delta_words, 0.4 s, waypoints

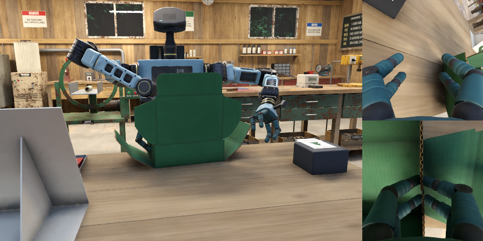R -112 293 946, 6 97 -22, -97 0 -25, 0, tips 17 -8 131, 19 5 122, -19 8 124, -19 -6 125. L 313 253 1020, -30 58 -75, -74 -64 -20, 60, tips 19 38 131, 19 -39 131, -19 -38 131, -19 38 131. Base. Camera 334, 0 20 98, 100 1 0

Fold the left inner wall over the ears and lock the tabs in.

R left 1 down 8 near 1 tipaway 0t500521488i500487494m500489495r500511495 L left 10 down 10 near 3 tipaway 0t500500500i500500500m500501500r500499500
